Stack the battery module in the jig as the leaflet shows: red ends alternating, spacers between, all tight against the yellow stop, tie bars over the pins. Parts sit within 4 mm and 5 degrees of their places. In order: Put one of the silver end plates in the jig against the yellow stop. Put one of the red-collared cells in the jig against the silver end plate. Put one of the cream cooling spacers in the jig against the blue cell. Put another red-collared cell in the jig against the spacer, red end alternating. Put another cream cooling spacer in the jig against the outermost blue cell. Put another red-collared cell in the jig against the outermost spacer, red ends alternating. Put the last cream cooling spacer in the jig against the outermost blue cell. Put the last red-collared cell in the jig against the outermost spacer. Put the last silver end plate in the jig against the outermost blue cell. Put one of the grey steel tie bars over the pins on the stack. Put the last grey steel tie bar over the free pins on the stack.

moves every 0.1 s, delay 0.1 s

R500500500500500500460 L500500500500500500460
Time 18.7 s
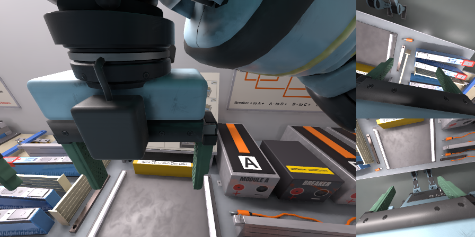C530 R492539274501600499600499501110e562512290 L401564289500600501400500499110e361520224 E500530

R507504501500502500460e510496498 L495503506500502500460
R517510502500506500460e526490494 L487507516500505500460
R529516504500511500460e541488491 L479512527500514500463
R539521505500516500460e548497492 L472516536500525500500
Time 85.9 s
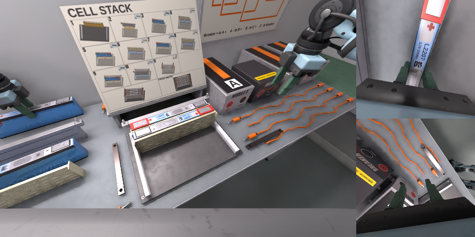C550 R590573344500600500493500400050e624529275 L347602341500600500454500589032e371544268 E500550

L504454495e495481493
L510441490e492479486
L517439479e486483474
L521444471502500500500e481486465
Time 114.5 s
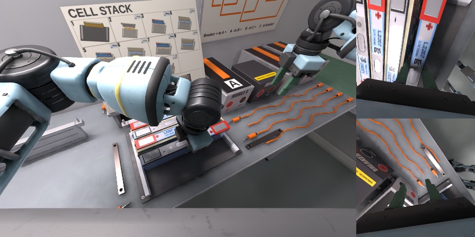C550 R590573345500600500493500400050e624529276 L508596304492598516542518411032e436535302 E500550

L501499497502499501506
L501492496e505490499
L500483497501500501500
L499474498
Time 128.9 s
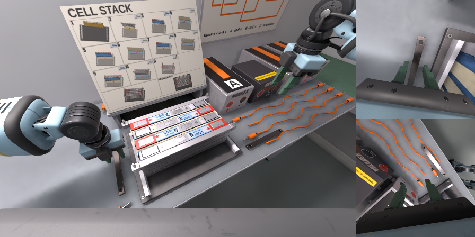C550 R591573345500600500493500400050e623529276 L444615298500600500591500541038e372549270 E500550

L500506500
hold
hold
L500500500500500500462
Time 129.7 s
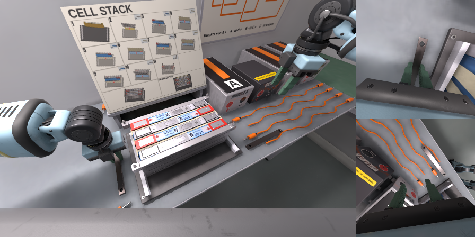C550 R591573345500600500493500400050e624529276 L443618299500600500591500541018e373549271 E500550

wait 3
L500489500
L500477500
L501465501
R500500500 L503457502
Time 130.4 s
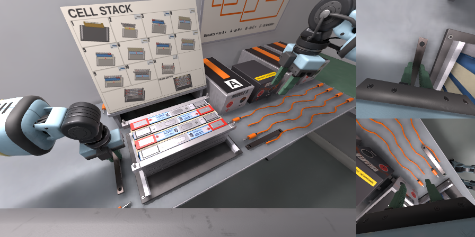C550 R591573345500600500493500400050e624529276 L443615298500600500591500541018e372547270 E500550

L507453505
L511453508e509476510
L516456512500499500500
L521460515
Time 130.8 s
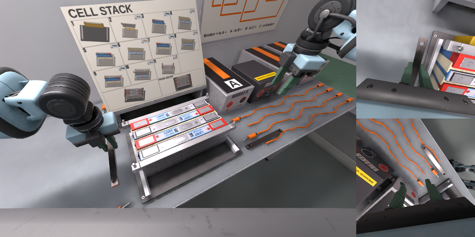C550 R591573345500600500493500400050e624529276 L445597300500600500591500541018e374539273 E500550

L526467518
L526476518
L518495512
L508510506
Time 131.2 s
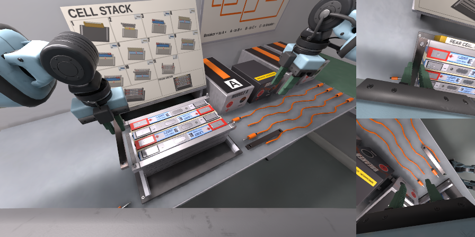C550 R591573345500600500493500400050e623529276 L455581306500600500591500542018e384532281 E500550

L502512501
hold
hold
hold
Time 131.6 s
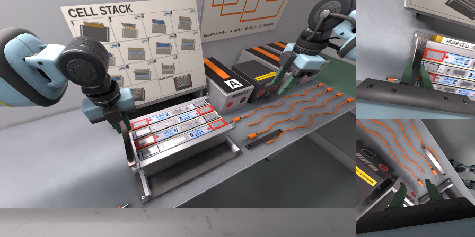C550 R591573345500600500493500400050e624529276 L459584309500600500591500542018e386534283 E500550

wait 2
L499500500
L499501499499499500500
L499502499
L500502499
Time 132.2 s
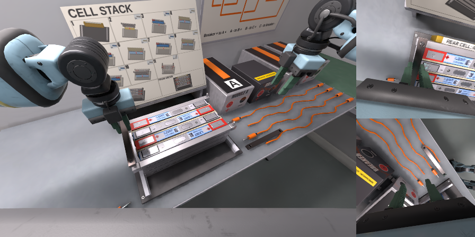C550 R591573345500600500493500400050e623529276 L458584309500600500591500542018e385534283 E500550

L500503500
L500504500
L500505500
L500505499
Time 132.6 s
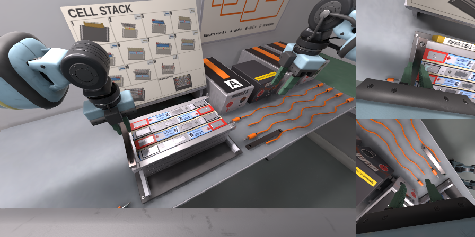C550 R591573345500600500493500400050e623529276 L458586309500600500591500542018e385535283 E500550

L500505499e500500500
L500505500e500499500
L500505500
L500506500
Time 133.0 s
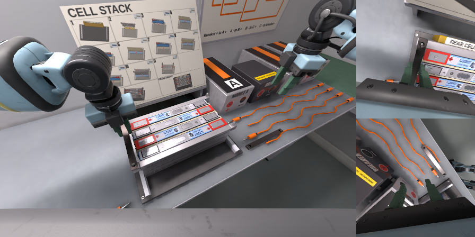C550 R591573345500600500493500400050e623529276 L458588308500600500591500542018e385535283 E500550

L500507500
L500506500
L500505500
hold
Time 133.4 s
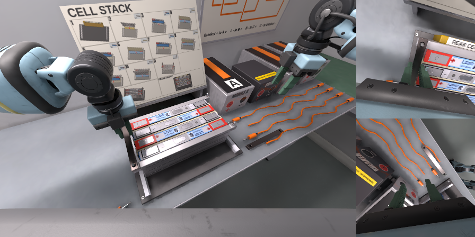C550 R591573345500600500493500400050e623529276 L458590308500600499591500542018e385536283 E500550

hold
R499507492500498500488 L500501500501500501514
R497515484500495500500 L501499500501500501507
R497523475500491500500 L501493500
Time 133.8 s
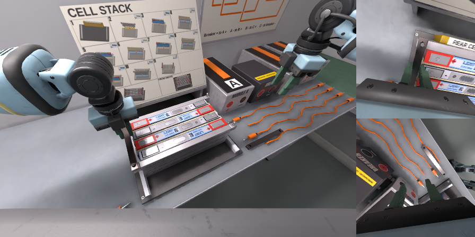C550 R590574343500600500494500400048e624530275 L458591308500600499591500542018e385536283 E500550

R496528470500488500500 L500484500
R495533468500486500500 L498475500
R495535468500485500500 L494469499500500500525
R495537469499485500500e513510482 L479470497
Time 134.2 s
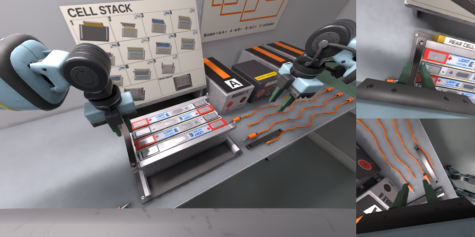C550 R589584333500600500508500400038e631535267 L458586308500600500591500542025e385534283 E500550

R495538472499485500500 L462476494
R495539477500486500500 L451484491e466497464
R497539482500488500500 L447491490e465500459
R499533489500491500500 L447495490
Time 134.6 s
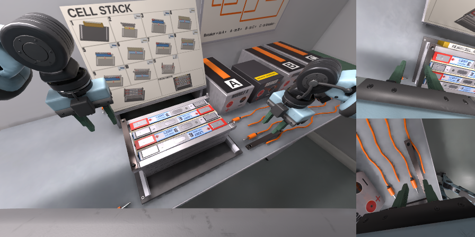C550 R587602319500600500533500405038e636540260 L444574306500600500591500542050e375530272 E500550

R500525496500494500500 L448497491
R500514499500497500500 L452499492
R500505500 L458500493
L468500494
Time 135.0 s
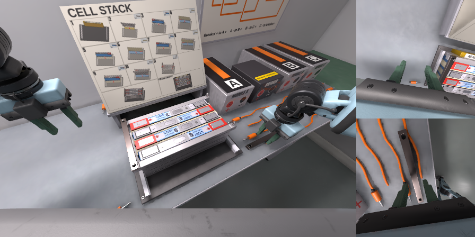C550 R586613316500600500541500409038e637544259 L424573302500600500591500542050e363534254 E500550

L477500496
L487500498
L496500499500500500500
hold
